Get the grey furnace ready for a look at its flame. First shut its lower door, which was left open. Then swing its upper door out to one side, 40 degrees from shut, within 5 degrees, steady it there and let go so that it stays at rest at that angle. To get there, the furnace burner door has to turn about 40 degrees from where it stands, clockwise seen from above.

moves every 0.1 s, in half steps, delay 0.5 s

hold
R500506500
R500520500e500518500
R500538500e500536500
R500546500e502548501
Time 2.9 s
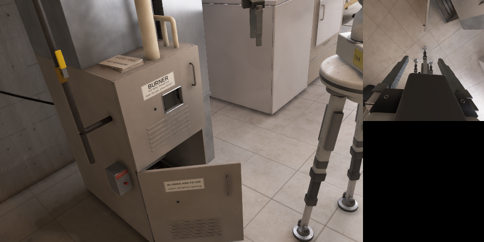C530 R553571493500600500501500600080e625462501

R500542500e504546502
R500530500e504534500
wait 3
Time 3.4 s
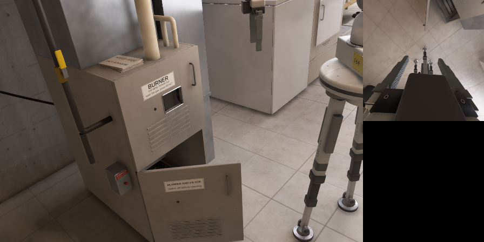C530 R554577493500600500501500600080e625467501

hold
hold
R487522495501506503500
R472548488504512506488
R458576482507520509500
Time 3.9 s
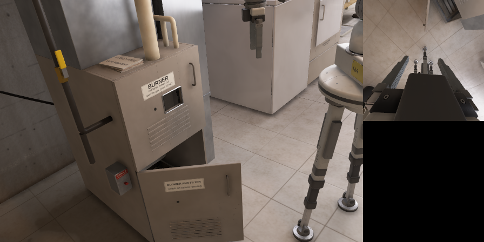C530 R553581493500600500501500600080e625472501

R450588479508524512476
R447598477510528513500
R447604477509528515480
R447606477509528515500
R448606480509528515478
R448606480509528515500
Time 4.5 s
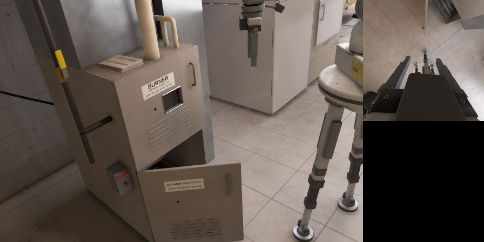C530 R548591491496600503510497599061e615476498

R449606481509528515487
R451608484509528515500
R454608485509528515495
R456610486509528515500
R457610488509528515500
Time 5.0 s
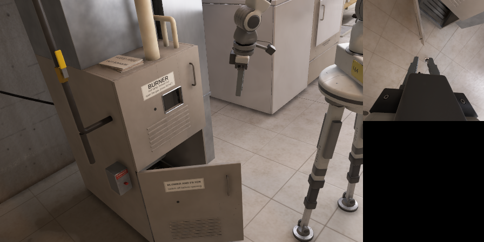C530 R535617485487598513534492594016e596491483

R459610489509528515500
R462610493509528515500
R466612494509528515500
R468614498509528515500
R471614501509528515500
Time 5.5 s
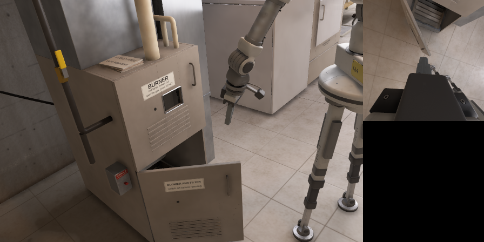C530 R523644481480595525557490582000e584516463

R474614506509528515500
R477614512509528515500
R481614520509528515500
R486608529507526514500
R491600537508524512500
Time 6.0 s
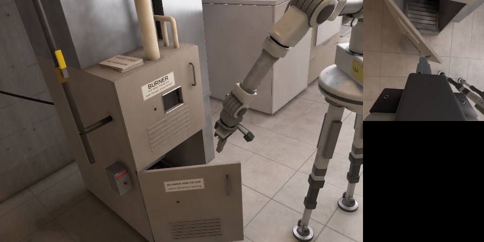C530 R514671480477590537576492565000e581550450

R496576540507520509500
R500552535503512508500
R500522522500506504500
R500508511
hold
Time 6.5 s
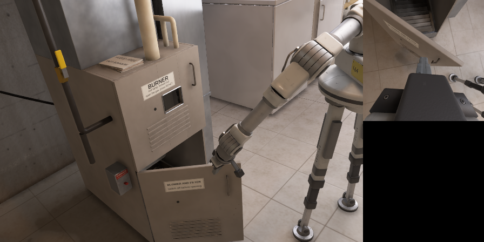C530 R510699484478584549589497545000e583586454

hold
hold
R499500513500498500500
R499500528502496501500
R500500548504494502500
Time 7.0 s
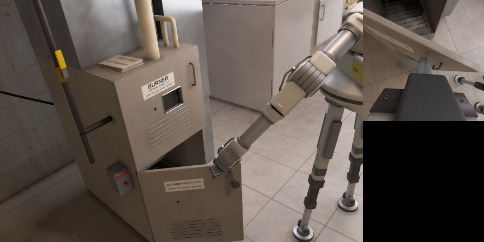C530 R510708491479582553593500537000e583595460

R499500560504492502500
R498500573504490502500
R494500580506488502500
R490500585507486503500
R485500587507484503500
R480500585506484502500
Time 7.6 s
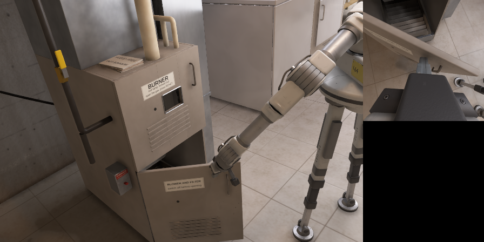C530 R509708497477581554592500540000e582593460

R476500583505484504500
R470500581507484505500
R469500578507484505500
R465500572505486504500
R465500568505486504500
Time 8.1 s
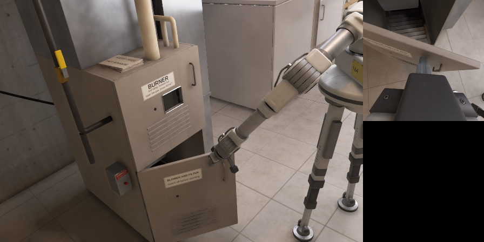C530 R507708516469578554587500550000e580594465

R465500557505488504500
R468502551505488504500
R469500543503490503500
R472500540504490502500
R473498532503492503500
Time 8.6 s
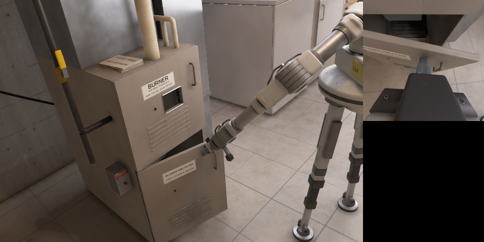C530 R499708535460575553580500561000e577598477

R478500526501494503500
R481500520501496503500
R485500515502496501500
hold
R496500505
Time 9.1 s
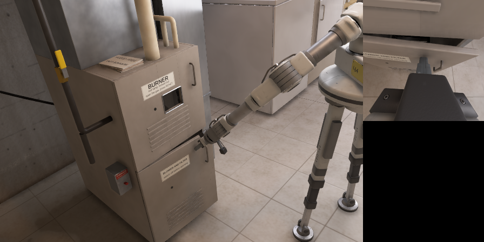C530 R492708547453572551574500568000e576603488

hold
hold
R509482495
R523458486499500502513
R535426478
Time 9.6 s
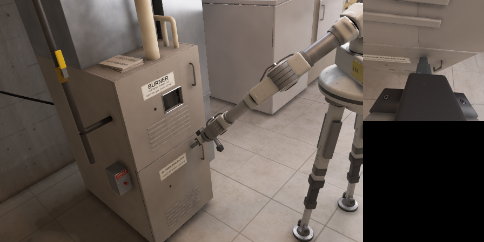C530 R489708550451571551571500570000e576604492

R543404481500500500533
R542390487
R540384493501500498517
R536384498e492388451
R531382498
R530382502500502500500
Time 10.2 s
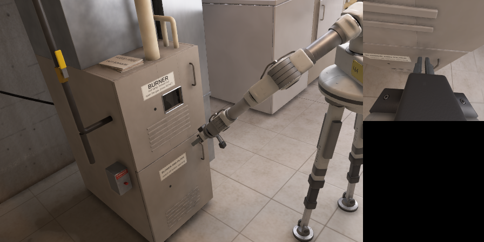C530 R493698548450571550571501570020e573591477

R526378505
R524378506
R519380506
R515380511
R508382516
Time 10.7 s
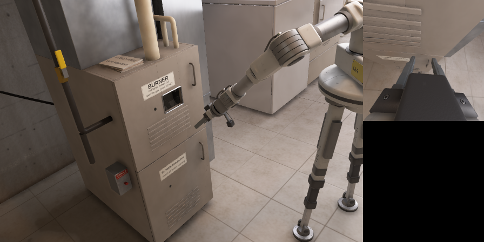C530 R502670547450571550571500570044e571563465

R495390526
R481404535
R470432541
R464462539
R466484534
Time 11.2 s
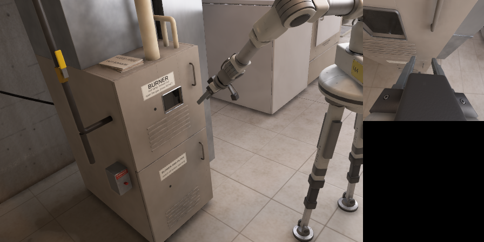C530 R507640548450571550571500570044e574533466

R474492526
R487496514
R496500505
hold
hold
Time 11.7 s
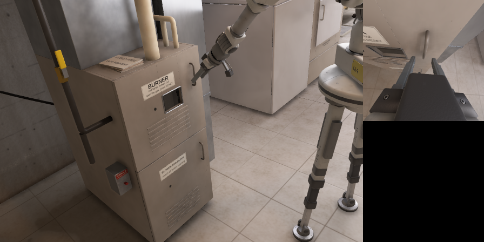C530 R502622557451571551571500570044e575519479

hold
R500500500500500500460
R500500500500500500460
R500500500500500500466
hold
hold
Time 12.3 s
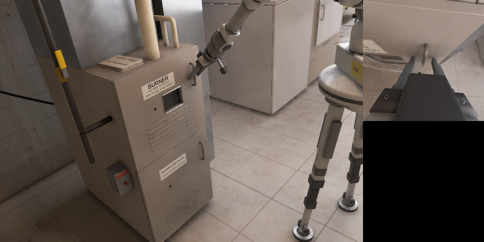C530 R499622559450571551571500570044e574519482

hold
R499500497
R503500493500502500500
R508500486500504500500
R513500479500506500500
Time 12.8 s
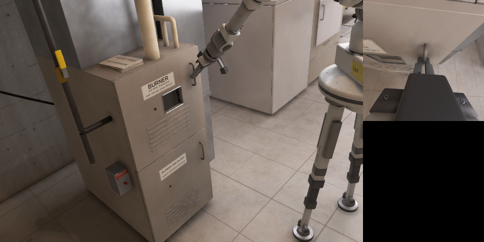C530 R499622560451571551572500570008e574519482

R520500474500508500500
R526500463500510500500
R528500460500512500500
R531500452500516500500
R535500443500518500500
R538500431500522500500
R542500422498526499500e537498438
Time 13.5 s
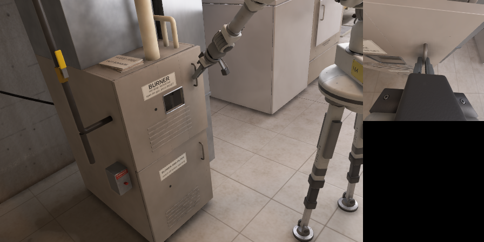C530 R503622556454570554576500565008e576519476

R540502415498528499500e538498440
R535502411498528499500e538498446
R532502409498528499500e535500452
R527502405498528499500e533504458
R523502403498528499500e529506462
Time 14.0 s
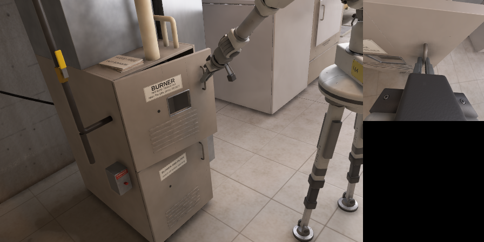C530 R512622542464570561586500551008e583521460

R517502407498526499500e522510468
R512502416498524499500e515512476
R507502427500520500500e510514482
R504502439500516500500e505514487
R501502451498512499500e504512491
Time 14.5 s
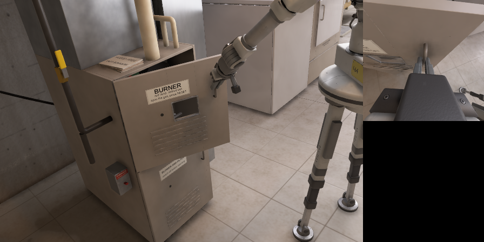C530 R520622520480570568596500528008e592522448

R500502465498510499500e500510494
R499502478
R498502488
hold
hold
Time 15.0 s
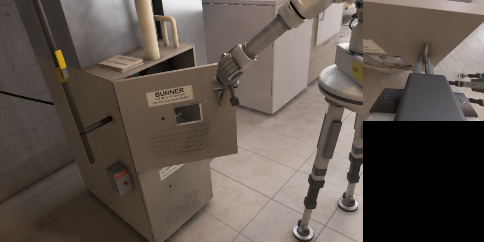C530 R523622503493570571599500510008e594525443

R498502499500500500500
hold
hold
R500500500
hold
hold
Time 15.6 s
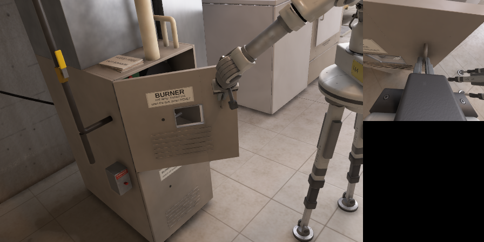C530 R523622500495570571600500508008e594526442

R499500502
R499500502500500500524
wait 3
R500496494500500500529
R501486477
R500472452500500500534
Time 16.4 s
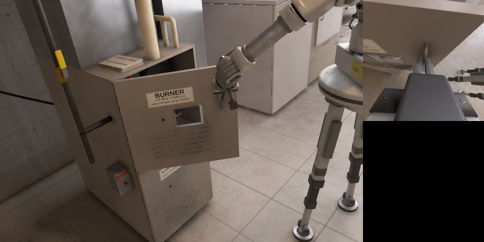C530 R523622500495570571600500507022e594527442

R503454432
R506438420
R507428416
R506430424
R503440441
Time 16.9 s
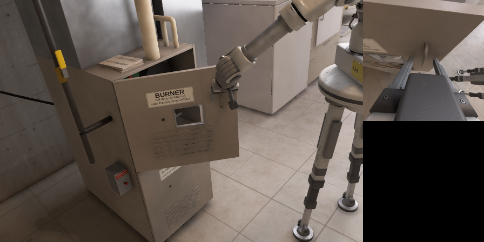C530 R523620497495570571600500507067e596525441

R503456462500500500500
R501478481
hold
hold
hold
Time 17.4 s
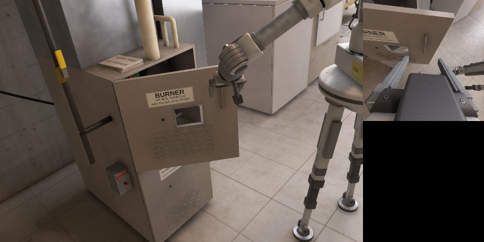C530 R525605479495570571600500507080e603519439

hold
hold
hold
hold
hold
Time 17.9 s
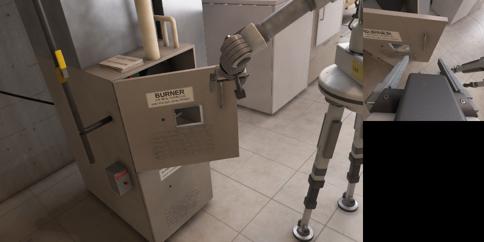C530 R525601475495570571600500508080e604518438

hold
hold
hold
hold
hold
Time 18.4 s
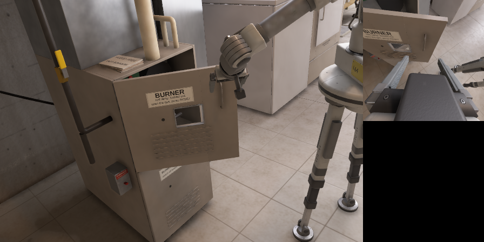C530 R525601475495570571600500508080e604518438

done
